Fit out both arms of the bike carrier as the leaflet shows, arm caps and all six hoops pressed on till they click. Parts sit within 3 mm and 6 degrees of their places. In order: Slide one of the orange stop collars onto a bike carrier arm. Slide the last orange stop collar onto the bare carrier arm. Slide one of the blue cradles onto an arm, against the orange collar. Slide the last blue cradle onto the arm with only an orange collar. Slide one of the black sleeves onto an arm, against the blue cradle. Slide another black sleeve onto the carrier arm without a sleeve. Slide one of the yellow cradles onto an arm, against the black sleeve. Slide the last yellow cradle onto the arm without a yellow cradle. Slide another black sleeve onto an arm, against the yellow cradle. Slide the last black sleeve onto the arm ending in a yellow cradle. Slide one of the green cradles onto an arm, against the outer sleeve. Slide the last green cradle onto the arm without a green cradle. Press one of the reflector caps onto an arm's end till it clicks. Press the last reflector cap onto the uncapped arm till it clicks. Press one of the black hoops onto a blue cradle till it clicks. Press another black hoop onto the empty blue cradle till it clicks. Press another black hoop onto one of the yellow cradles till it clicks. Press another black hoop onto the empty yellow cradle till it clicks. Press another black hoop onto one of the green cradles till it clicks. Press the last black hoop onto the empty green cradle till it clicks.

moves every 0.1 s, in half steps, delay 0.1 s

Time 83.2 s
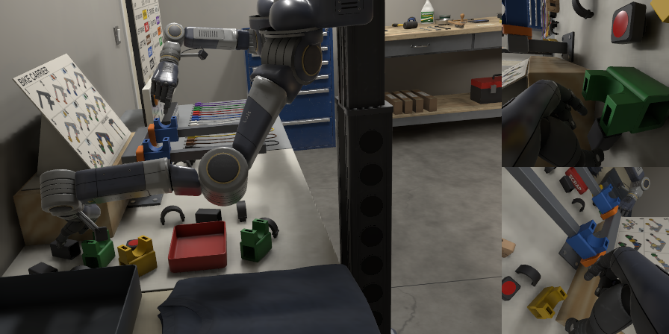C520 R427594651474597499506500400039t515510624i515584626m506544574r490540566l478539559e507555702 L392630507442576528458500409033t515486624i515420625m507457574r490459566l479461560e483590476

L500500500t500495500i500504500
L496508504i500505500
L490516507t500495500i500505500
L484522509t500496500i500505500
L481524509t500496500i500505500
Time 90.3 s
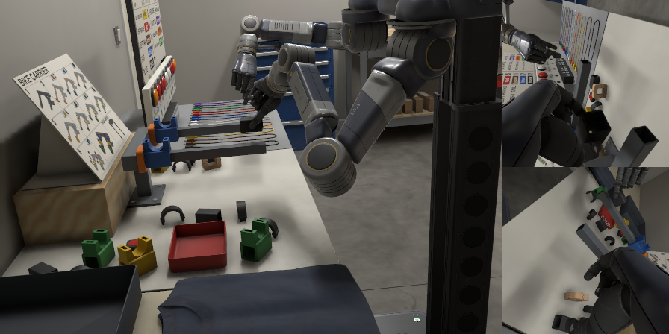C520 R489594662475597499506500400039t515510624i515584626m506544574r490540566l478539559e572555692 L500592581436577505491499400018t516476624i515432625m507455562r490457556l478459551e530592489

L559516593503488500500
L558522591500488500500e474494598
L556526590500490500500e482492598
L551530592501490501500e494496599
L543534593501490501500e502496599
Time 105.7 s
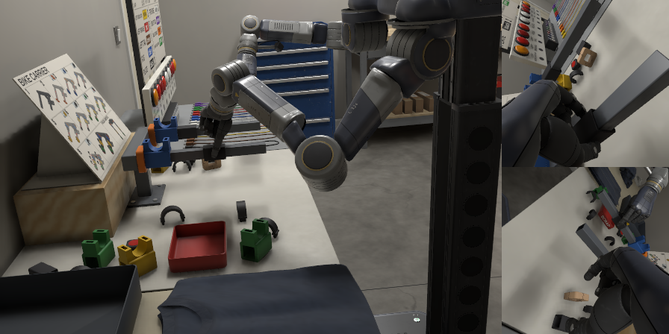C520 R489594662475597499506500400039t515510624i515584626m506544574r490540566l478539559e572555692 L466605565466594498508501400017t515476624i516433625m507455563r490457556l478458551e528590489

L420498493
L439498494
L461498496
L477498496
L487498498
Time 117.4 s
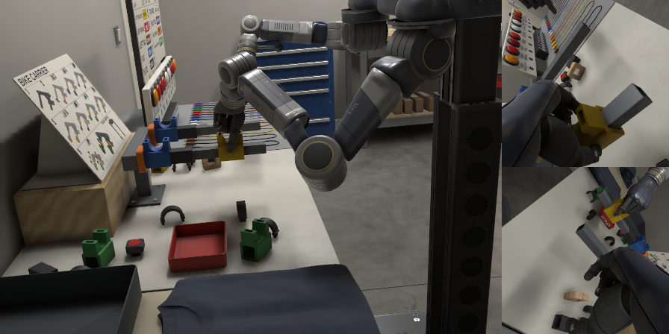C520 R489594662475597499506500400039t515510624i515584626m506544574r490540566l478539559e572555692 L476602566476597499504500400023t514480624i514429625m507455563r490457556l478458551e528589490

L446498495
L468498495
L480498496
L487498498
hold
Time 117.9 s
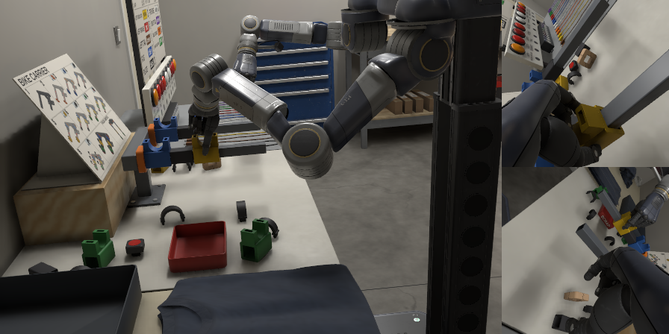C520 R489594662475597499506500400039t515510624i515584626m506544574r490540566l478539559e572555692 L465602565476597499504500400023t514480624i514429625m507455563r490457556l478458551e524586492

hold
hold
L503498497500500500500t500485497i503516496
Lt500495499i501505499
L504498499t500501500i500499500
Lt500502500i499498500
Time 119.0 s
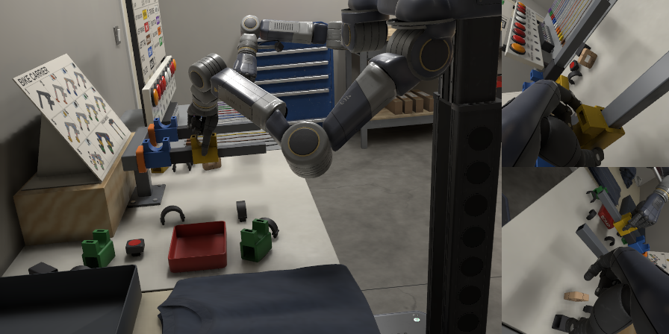C520 R489594662475597499506500400039t515510624i515584626m506544574r490540566l478539559e572555692 L465602565476597499504500400036t515489624i515420626m507456566r490458558l478459553e524586492

L503500494m499500506l500500503
Lr500501505l500500503
Lm500501503r500500502l500500502
L503500500r500500502
Lm500500501l501500501
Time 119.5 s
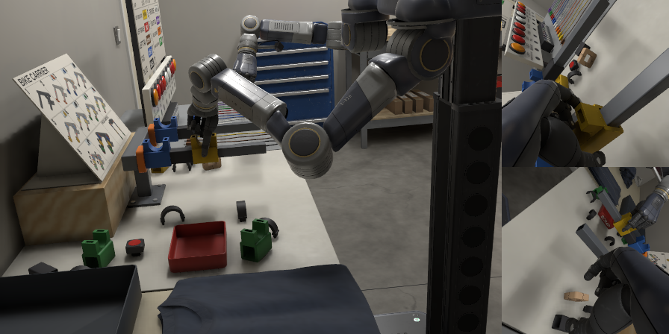C520 R489594662475597499506500400039t515510624i515584626m506544574r490540566l478539559e572555692 L465603565476597499504500400039t515490624i515417625m506457573r490460565l478460558e524586492

R494500497t500491500i500509500 L504490499e496490496
R482506495500502503500t500488500i500512500 L506474497l500500501
R459514492500504508500 L502448496l500501501
R434522488501506513500t500496500 L492420497
R417526484502508517500e449514490 L482420484
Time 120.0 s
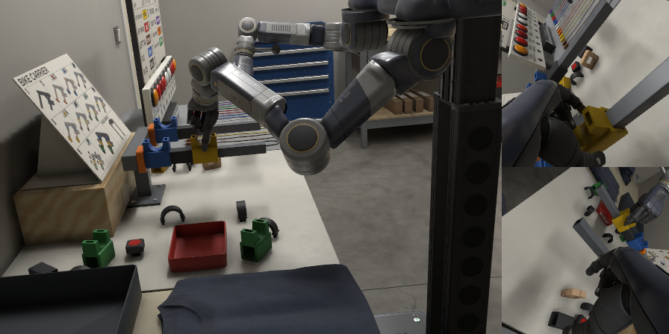C520 R482596661471596499503500400056t515499624i515595626m506544574r490540566l478539559e566558691 L465595565476597499504500400039t515490624i515417625m506456574r490460566l478461559e521580492

R410530483502510520500e450516487 L475442458
R407530480502512520500e447528481 L492476433500498503500
R409530476502512523500e451528480 L531508419
R412530473502512523500e451528477 L559528417
R413530469502512523500e451528474 L571536423501498501500
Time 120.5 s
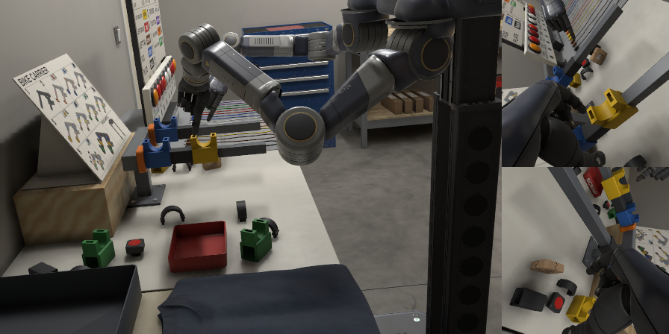C520 R456605656454589504493501400056t515498625i515595626m506544574r490540566l478539559e552564686 L465587550475597499505500400039t515490624i515417625m506456574r490460566l479461559e526581482

R415532462502512523500e450530470 L562534440
R417534455502512523500e450530467 L544524459
R418538456502510520500e450530461 L525514477
R423544465502508517500e448532456 L510506490
R438542478501506513500e456526459
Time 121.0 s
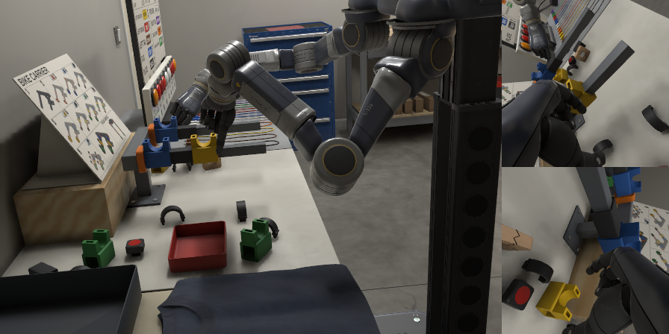C520 R432615646440579511483500401056t515498625i515595626m506544574r490540566l478539559e539571677 L477593538474597499506501400039t515490624i515417625m506456574r490460566l479461559e536590476

R461534490
R482520498 L506498500
L506498500499500501500
hold
hold
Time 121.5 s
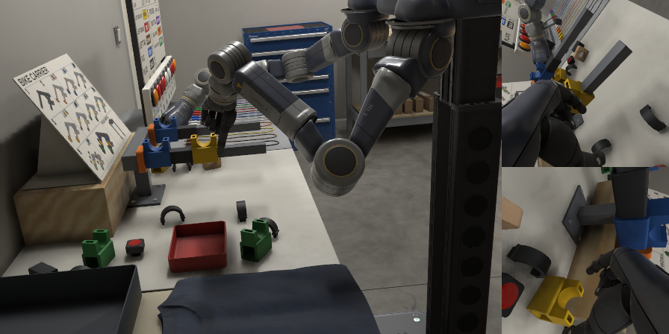C520 R424621644437577512481500402056t515498625i515595626m506544574r490540566l478539559e534574672 L477593538474597498506500400039t515490624i515417625m506456574r490460566l479461559e536590476

R501500499
hold
hold
L501498499
hold
hold
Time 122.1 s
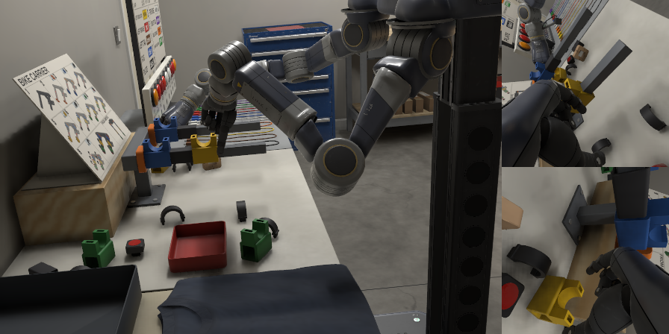C520 R424622644437577512481500402056t515498625i515595626m506544574r490540566l478539559e534574672 L477593538474597498506500400039t515490624i515417625m506456574r490460566l479461559e536590476

R496506501t500503500i500498500
R489516502t500504500i500497500
R483524502t500504500i500497500
R480524502t500504500i500497500
R483522502t500504500i500497500
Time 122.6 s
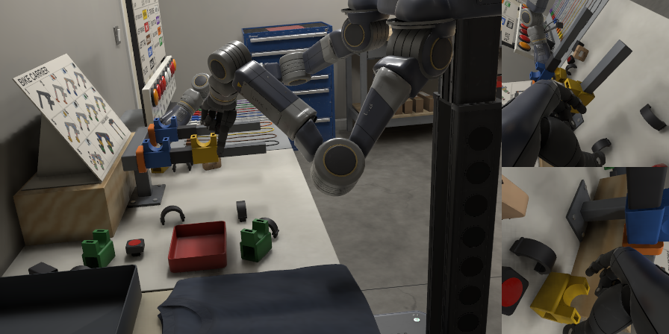C520 R420627645437577512481500402049t515503625i515592626m506544574r490540566l478539559e530576668 L477593538474597498506500400039t515490624i515417625m506456574r490460566l479461559e536590476

R486518502t500504500i500497500
Rt500504500i500497500
Rt500504500i500497500
R503498500i500497500
Rt500503500i500497500
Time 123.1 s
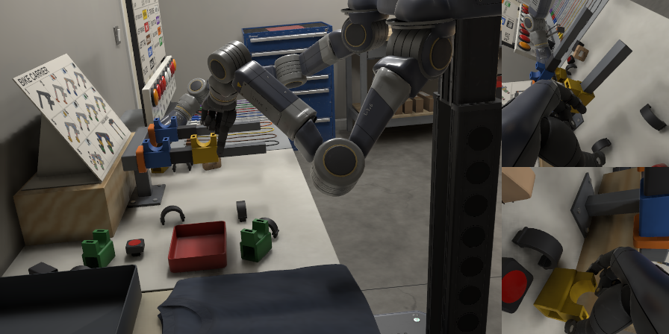C520 R418629645437577512481500402041t515509625i515587626m506544574r490540566l478539559e528576665 L477593538474597498506500400039t515490624i515417625m506456574r490460566l479461559e536590476

Rt500503500
Rt500499500i500501500
R501496499t500505500i500495500m500500499r500500499l501500499
R504482499t501511499i501489499m500500497r500500497l501500497
R507464502t501514499i501486499
R521440513500494500500m500500497r500500497l501500497e513472529
R540426525500486500500t500516498i501485499m500500497r500500497l501501497
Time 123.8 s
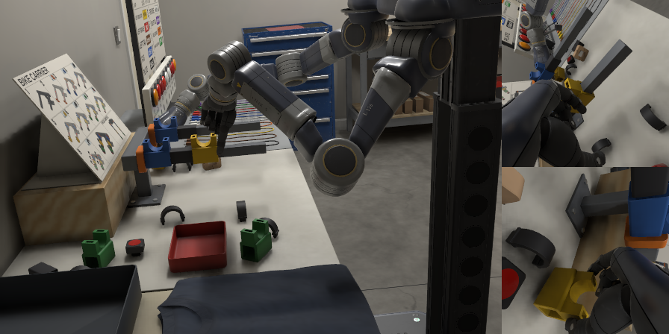C520 R419622646437577511483500401039t516511625i515585625m506544571r490540563l479539556e530573669 L477593538474597498506500400039t515490624i515417625m506456574r490460566l479461559e536590476

R564436539500482500500m500500497 L503498500
R579456547499478501500m500500497r500500497l500500498
R592474546500474500500m500500497l500500498e559498540
R599488536500474500500m500500497r500501497e564504536
R602496528500472500500e564510528
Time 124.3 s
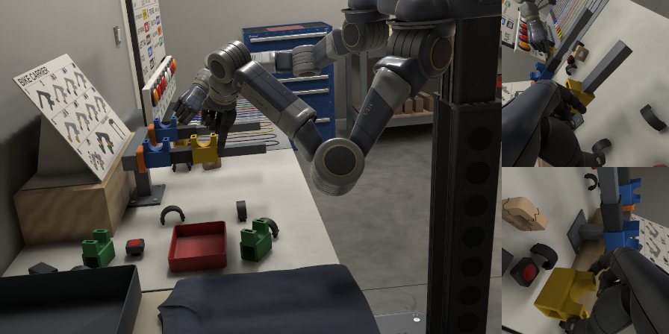C520 R441612657435576498504500400038t515511624i515585625m506544566r490540558l479540553e546572681 L477593538474597498506500400039t515490624i515417625m506456574r490460566l479461559e536590476

R604502523499472499500m500501498l500501499e563514521
R604506521499472499500e562514516
R605512519499472499500m500501498r499501499l500501499e560514512
R604518518499474499500e561514509
R601524515500474500500e556516505
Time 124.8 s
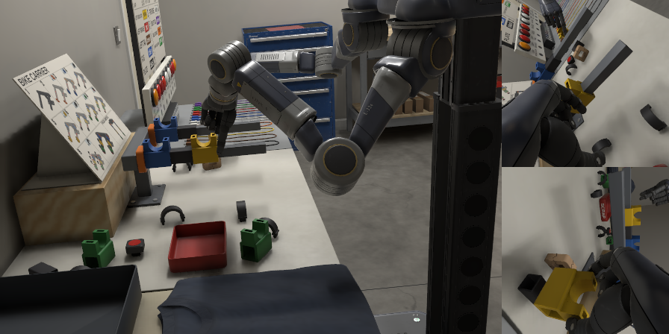C520 R469615663438576482528500404039t515511624i515585625m506545563r490541557l478541551e565576685 L477593538474597498506500400039t515490624i515417625m506456574r490460566l479461559e536590476

R590536512500476500500r500502499l500501499e548518499
R573546508499482499500e536520494
R545544504499490499500e520518492
R520534501
R507518499
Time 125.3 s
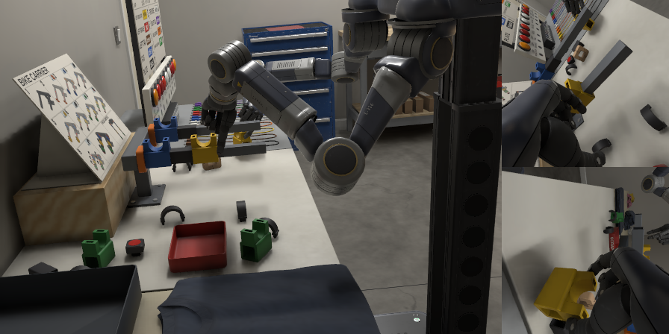C520 R485625665441576473541499409039t515511624i515585625m506545562r490543556l478542551e574581684 L477593538474597498506500400039t515490624i515417625m506456574r490460566l479461559e536590476

R504504499
hold
hold
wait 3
R502496496
hold
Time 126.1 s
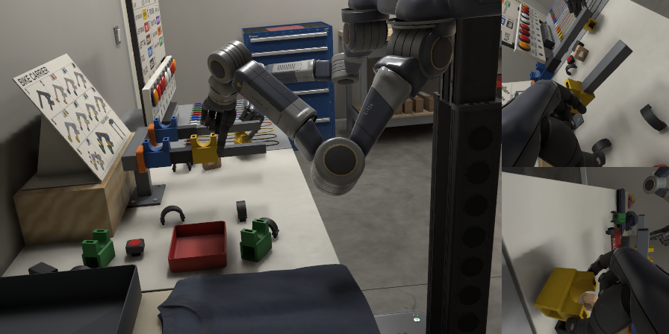C520 R485626665441576473541499409039t515511624i515585625m506545562r490543556l478542551e574581684 L477593538474597498506500400039t515490624i515417625m506456574r490460566l479461559e536590476

hold
hold
R501506499501500499500
R501512499502500496500
R501514499502500496500
R501512499
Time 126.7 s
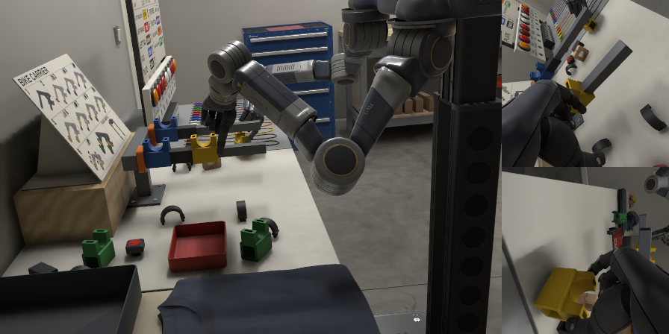C520 R485628665443578474541499409039t515511624i515585625m506545562r490543556l478542551e573581684 L477593538474597498506500400039t515490624i515417625m506456574r490460566l479461559e536590476

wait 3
Rt500508500i500492500
Rt499500500i500499500
Rt500499500i500501500
Rt500498500i500503500
Rt500497500i500504500
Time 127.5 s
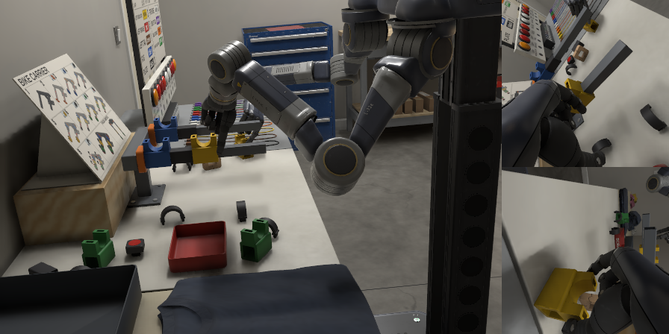C520 R485629665443578474541499409042t515509624i515587625m506545562r490543556l478542551e573582683 L477593538474597498506500400039t515490624i515417625m506456574r490460566l479461559e536590476

Rt500491500i500507500m500499503r500499502l500499501
Rt500491500i500506500m500499506r500500504l501498505
Ri500504500r500499504l500499504
Rm500500506r500498506l501498504
Rm500500505l501499504
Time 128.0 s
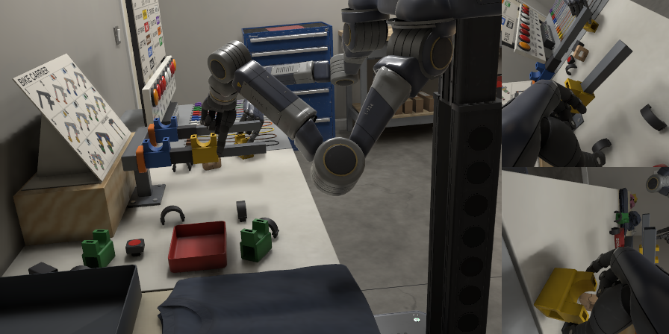C520 R485629665443578474541499409055t515500624i515595625m506544569r490541561l478540555e573582683 L477593538474597498506500400039t515490624i515417625m506456574r490460566l479461559e536590476

Rm500499505r500500502l501499504
Rr500500502
Rr500500502
hold
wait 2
R508484500 L503500486
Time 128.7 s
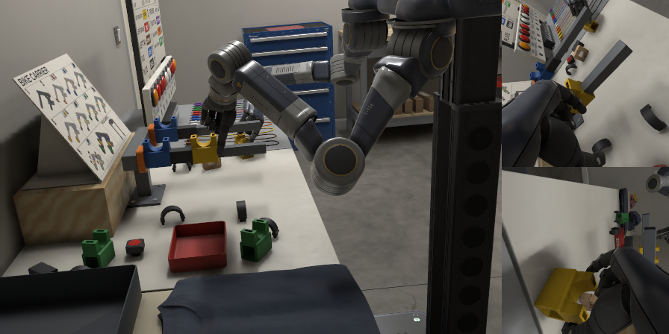C520 R485629665443578474541499409055t515499624i515595625m506543574r490541565l479539559e573582683 L477593538474597498506500400039t515490624i515417625m506456574r490460566l479461559e536590476

R514464503 L504500472
R510432502e509472516 L504500455
R501412499e502462520 L505502444
R498434489e495474513 L505502449
R496472484 L504502466
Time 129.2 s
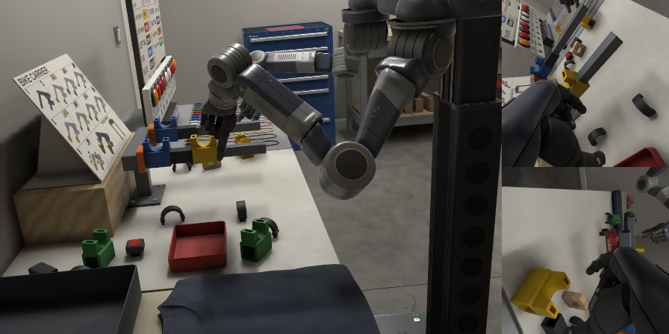C520 R486613665443578474541500409055t515499624i515595625m506543574r490541565l479539559e575576687 L478594527474596498506500400039t515490624i515417625m506456574r490460566l479461559e540591472

R495508494 L502500485
R497526506
R500522506
hold
hold
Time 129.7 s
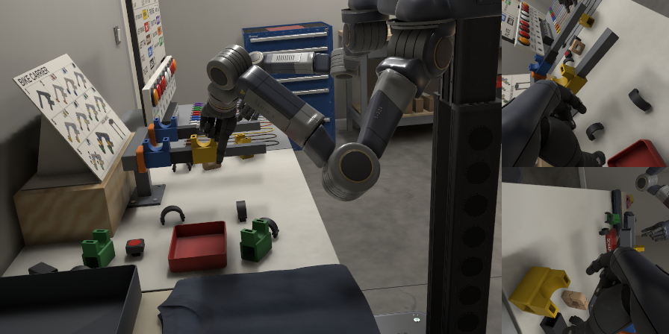C520 R485617665443578474541499409055t515499624i515595625m506543574r490541565l479539559e574577686 L477594525474597498506500400039t515490624i515417625m506456574r490460566l479461559e541591471

hold
B496498500
B485493500
L506498500500500500500 B472485500
B461479499
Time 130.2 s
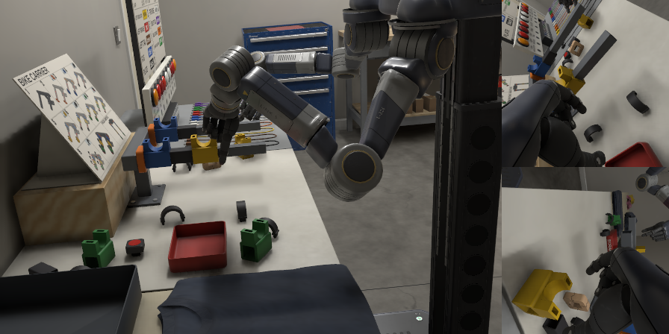C520 R490617667444579474541500409055t515499624i515595625m506543574r490541565l479539559e580577689 L482595528475597499506500400039t515490624i515417625m506456574r490460566l479461559e547591475

B457477499
B459479499
B468484500
B482491500
hold
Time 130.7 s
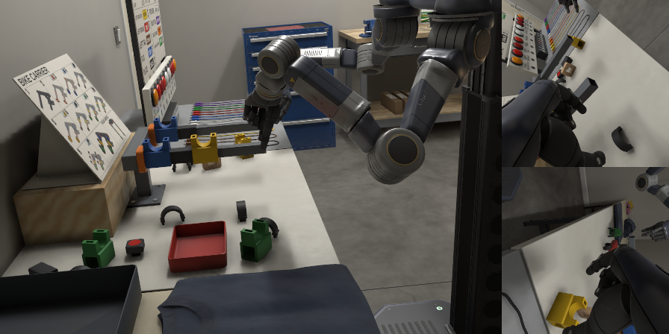C520 R510617680443578474541499409055t515499624i515595625m506543574r490541565l479539559e598577700 L503593541474596498505499400039t515490624i515417625m506456574r490460566l479461559e565591486

hold
hold
hold
hold
hold
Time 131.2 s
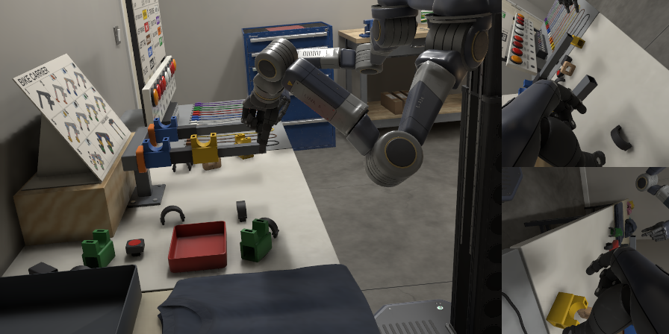C520 R509617679443578474540499409055t515499624i515595625m506543574r490541565l479539559e598577700 L501594540474597498505500400039t515490624i515417625m506456574r490460566l479461559e565591486

hold
hold
hold
hold
R500496494500506500500t500505500i500495500
